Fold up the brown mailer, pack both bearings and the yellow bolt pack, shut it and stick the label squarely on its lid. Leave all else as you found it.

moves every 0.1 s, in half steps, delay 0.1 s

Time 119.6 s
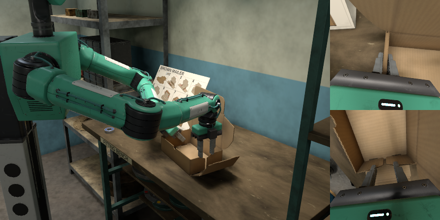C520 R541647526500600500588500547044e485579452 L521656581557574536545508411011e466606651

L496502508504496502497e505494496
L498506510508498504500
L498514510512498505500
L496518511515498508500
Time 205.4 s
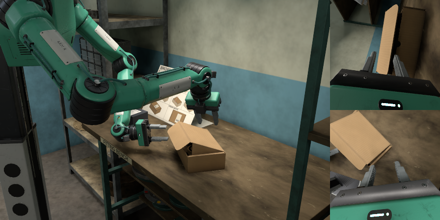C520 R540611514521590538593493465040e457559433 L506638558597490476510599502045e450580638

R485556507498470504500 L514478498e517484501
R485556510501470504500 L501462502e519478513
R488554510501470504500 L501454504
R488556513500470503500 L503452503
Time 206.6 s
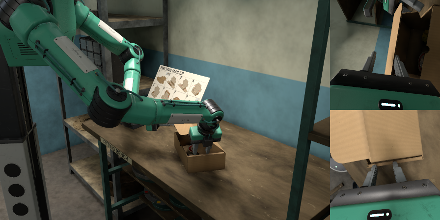C520 R535644522492590542598500519040e463568451 L512619558597491476510599502045e456570647

R497516500 L464498510500492531500e495490525
R498512501 L462488508500488555500e503476537
R498508501 L475472498500486568500e516464531
R498510501 L494462490501486570530e529456515
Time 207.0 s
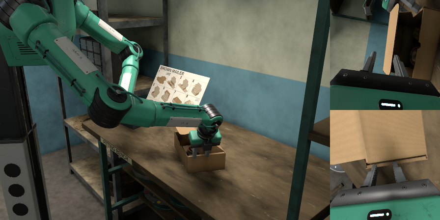C520 R535646522492590542598500519039e463569453 L505618560597519482481598502045e457566653

L520464483501486570500e538450499
L537478482500486571500e544450484
L547490481501486572500
L548498483501486572500
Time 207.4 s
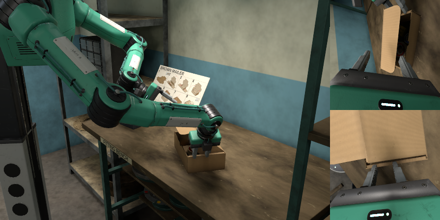C520 R535646522492590542598500519039e463569453 L512612556570571493429570497075e466556650

L548504486500486571500
L546510487500486571500
L538518492500486571500
L530522495501486570500
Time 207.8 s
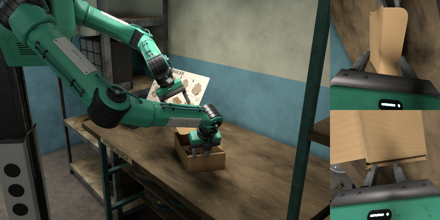C520 R535646522492590542598500519039e463569453 L521614553531595498405530489075e473550639

L520518499501488560500
L513512500499490545500
L504508502499496524500
hold
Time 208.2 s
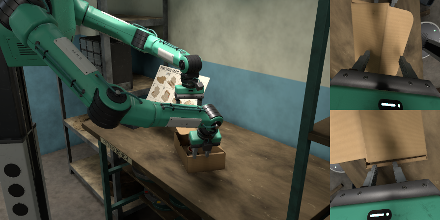C520 R535646522492590543598500519039e463569452 L525618552491600498402491481075e475550626

hold
hold
hold
hold
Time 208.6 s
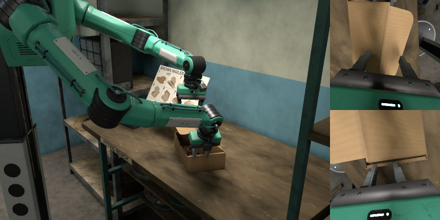C520 R535646522492590543598500519039e463569452 L525618552490599498402490482075e475550626

L501500502
hold
L501500502
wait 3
L496518501
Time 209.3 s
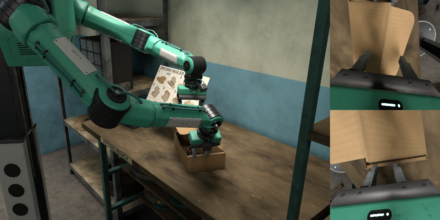C520 R535646522492590543598500519039e463569452 L525618552490599498402490481075e475550626

L496536501
L496532501
L498520501
L504516502500500497500
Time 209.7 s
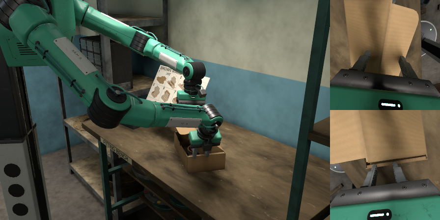C520 R535646522492590543598500519039e463569452 L525625552490600498402490481075e474553625

L508520504501500492500
L508520504502500487500
L508516504503500485500
L511516504501500486500e500498500
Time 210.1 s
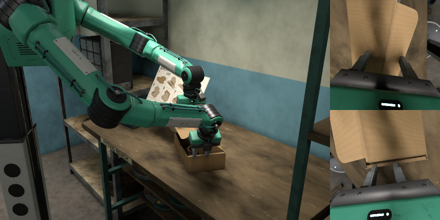C520 R535646522492590543598500519039e463569452 L527629552498600500402498481075e473554625

L511516504502500490500
L511516504502500493500
L511518504500500494500
L511518504500500494500
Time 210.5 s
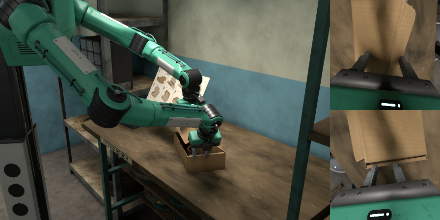C520 R535646522492590543598500519039e463569453 L529632553504600501402504481075e473554624

L511518504500500494500
L510520505501500492500
L508520504501500492500
L505512503502500493500
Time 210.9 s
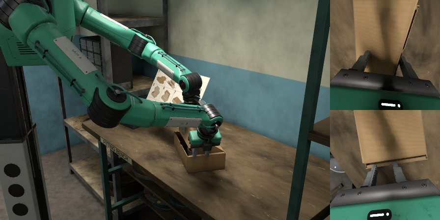C520 R535646522492590543598500519039e463569453 L531637553509600502402509481075e472556623

hold
hold
L503508503501500492500
L500514503501500486500
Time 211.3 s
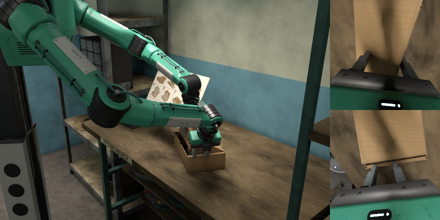C520 R535646522492590543598500519039e463569453 L531637553511599503402512481075e472556623

L497516503503500485500
L494514502502500487513
L486510499498500501500
L476504497496500514527
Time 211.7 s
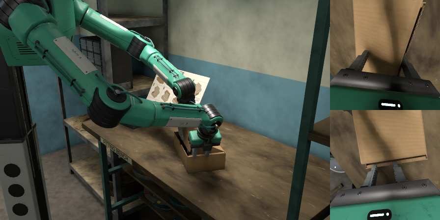C520 R535646522492590543598500519039e463569453 L530640553517599503403517481089e470558624

L472500495498500513500
L473502496
L483508499500500503500
L493514501498500507500
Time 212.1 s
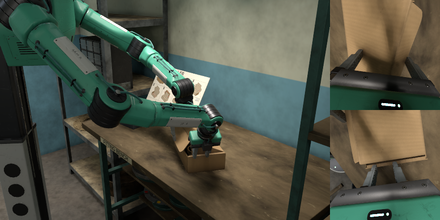C520 R535646522492590543598500519039e463569453 L525641552511599502402511481110e470559625

L497518500499500508500
L498522501499500508500
L498520501498500507500
L500516503496500508500
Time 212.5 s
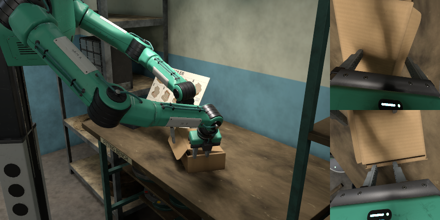C520 R535646522492590543598500519039e463569453 L525645552505600501402505481110e469561622

L500510503498500510500
L500506503499500508500
hold
R498506501 L500502503
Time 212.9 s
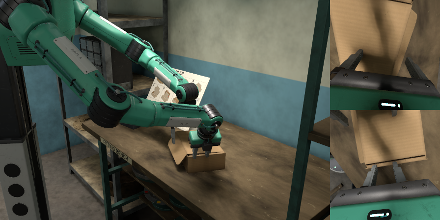C520 R535646522492590542598500519039e463569453 L525646552501600500402502481110e469561620

R499486498 L501486504
R496464495 L502466509500496503500e512482514
R483444499 L505450527500480503500e513476531
R461442504 L510452549498462504460
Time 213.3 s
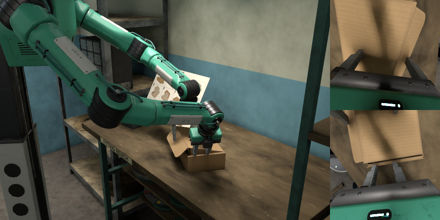C520 R535640521492590542598500519040e462567448 L526640554500600500403500475110e471558625

R440444528 L517464567498446504460
R427448554500500500510e491492477 L520478573498434507460
R422452572 L522486578498428507460
R420456579502500499500 L525490579498426507466
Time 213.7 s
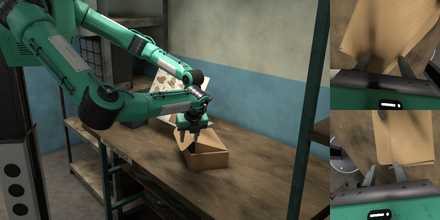C520 R518627533493591542598499519050e459566442 L531634571496600497430495429037e469557635

R416460584506498498500 L525490579500426506500
R415466588509498495500 L524490574500426506500e493494532
R414482591509500492500 L520490570498426507500
R419498593509500492500 L518488561498426507500
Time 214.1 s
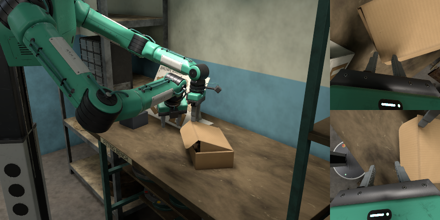C520 R500622552497589546598494519050e456570444 L536632587493600493480492402035e467557644

R424518596509498495500 L512492548500428506500
R430530596506498495500 L508496535498434504500
R432538597505500496500 L504498517500458503500
R434542595 L500498506
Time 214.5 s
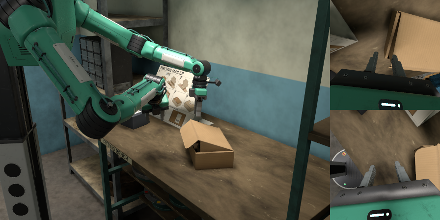C520 R487628571499587550598490519050e453580455 L538631593493599490518491402035e465559648

R431540595 L497498500500498500500
R431534595498500501500
R427528596495500504500
R426518595493498501500
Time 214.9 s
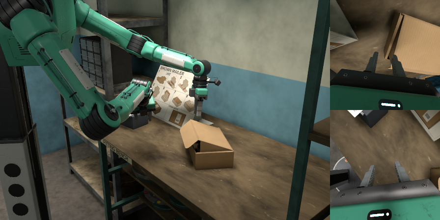C520 R472636592498587549598492519050e450588474 L538631593493599490519491402035e464559648

R421510593491490484500
R419504593492482462500
R419500593493478451500
R420498591496476446500
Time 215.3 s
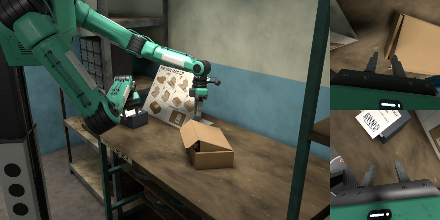C520 R455638613513589543591472531050e446592495 L538631593493599490519491402035e464559648

R428498582499472443500
R439498567499472443500
R453498550499472440500e491494557
R466498534500474445500e498492541
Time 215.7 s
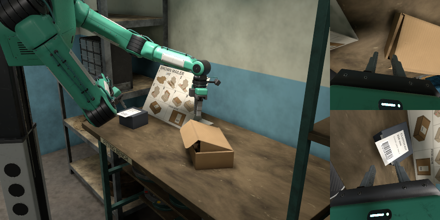C520 R441638628541578548562438548050e442593512 L538631593493599490519491402035e465559648

R483498517503484466500e500494521
R493498504
R497498497
R497498497500500500500
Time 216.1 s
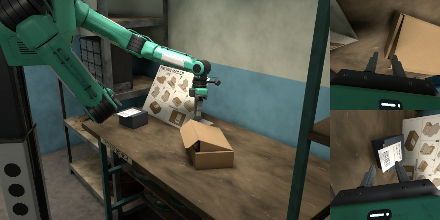C520 R439638631548571552549429551050e442592514 L538631593493599490519491402035e465559648

hold
hold
R499498496 L497496497
R498500494 L496496495
L496496495
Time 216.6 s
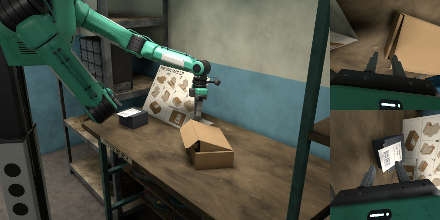C520 R439638631549571552549429551050e442592514 L538631593493599490519491402035e465559648

hold
hold
R499488474
R505478451
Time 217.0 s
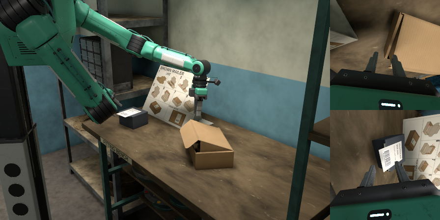C520 R439637629548571552549429551050e442592512 L538631593493599490519491402035e464559648

R543476445
R583478453
R607480456498500501500e567464449
R613482454e567460446
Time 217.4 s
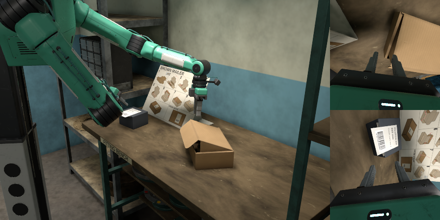C520 R455633618548571551549430552050e453588500 L538631593493599490519491402035e465559648

R607486441500504497500e551466433
R593494421502508493500e532474420
R576500404506518485500
R566504392511528475500
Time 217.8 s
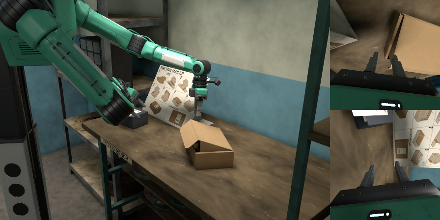C520 R476631602555567549548426547050e459583483 L538631593493599490519491402035e464559648

R559508387514534473500
R556512387514534470500e458514423
R556514387514534467500e459510433
R556514390515534469500e458510441 L498494501
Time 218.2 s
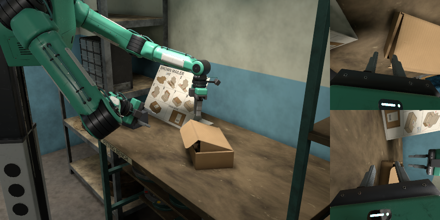C520 R491634574582545536538411525050e450586466 L538631593493599490519491402035e464559648

R555514388515534469500e461508451 L498474504
R556512387515536469500e466506460 L496450508
R557512391515534469500e472506474 L496434511
R559514400514532470500e480506486 L494430515
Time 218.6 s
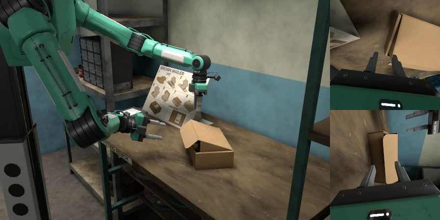C520 R502637553595524519523403508050e443587456 L538622594494599490519491402035e465556652

R564512424509522479500e497500497 L496440514
R565512453505512490500e511494504 L498456510
R567510480e523494515 L498476504
R561510498500502500500e525496523
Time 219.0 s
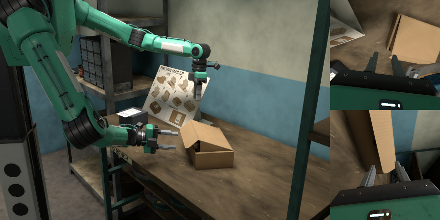C520 R517640541599514509514401501050e444587456 L538612597494599490519491402035e465552656

R551504504e522496523
R535496504
R518480503
R506464500
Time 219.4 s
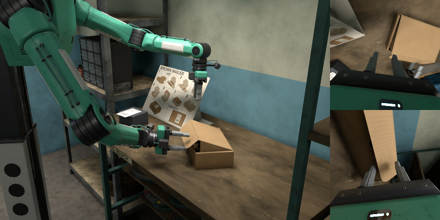C520 R526639542599514509514401501050e447586459 L538612597493599490519491402035e465552656

R502454499
R503452500
R506450500
R508450501e517482489
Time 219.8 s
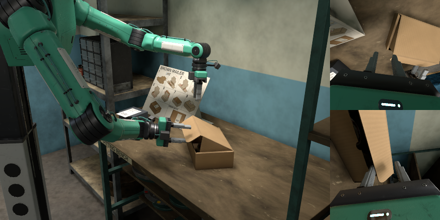C520 R527629542599514509514401501050e449583455 L538612597493599490519491402035e465552656

R508458501e518484493
R507466502e513488497
R503478500
R499484498
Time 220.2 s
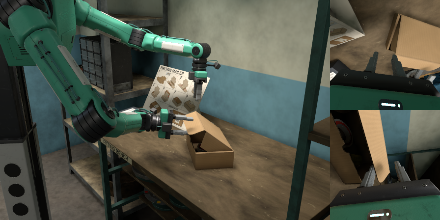C520 R529622542599514509514401501050e451580453 L538612597493599490519491402035e465552656

R474488494
R451488486
R457494471
R481498456500500503500
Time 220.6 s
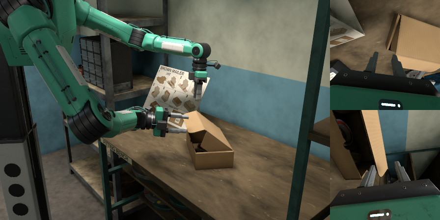C520 R522620539599514509514401501050e447580448 L537612597493599490519491402035e465552656

R498502442504496520500e499462440
R506506432505492540500 L499498496500504500500
R517514433507488554500 L496492483499530498500
R529520441509486560490 L491484468497556497500e519482482
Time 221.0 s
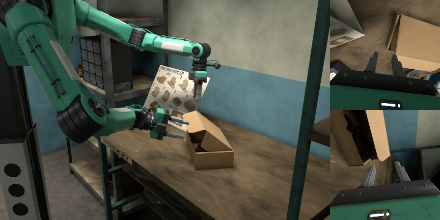C520 R523622525591539515540408499050e447569433 L537612595493599490510491401035e466551655

R538526452511488562500 L490480454499566496500
R541528462511488562500 L490482448499566496540
R543528477510488555500e564420498 L492488447499560498500
R540526492509490548500e575422520 L495494451499550498500
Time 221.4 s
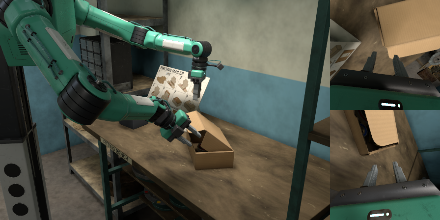C520 R532629517564572527575434499040e457551426 L536608584491599493462490408065e470548649

R537524500508492546500e581422536 L495496454497548497500
R532520510505492543500e575434549 L496498459497546497500
R528520521505492540500e563464559 L496502459499544498500
R525520526505492540500e545502562 L496504459499542498500
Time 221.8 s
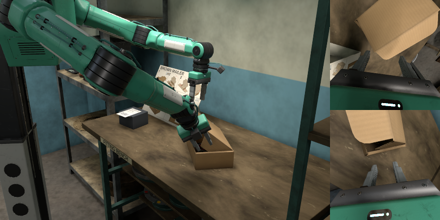C520 R541634519537586535592460502040e471539435 L536609574490599495432490427075e473547641

R520526530506490547500e527544572 L500510453497550497500
R508534535509488558500e525564591 L500520445499562496500
R497532534509490548500e521552587 L501530449499568496500
R495522528506494526500 L500536460497568497500
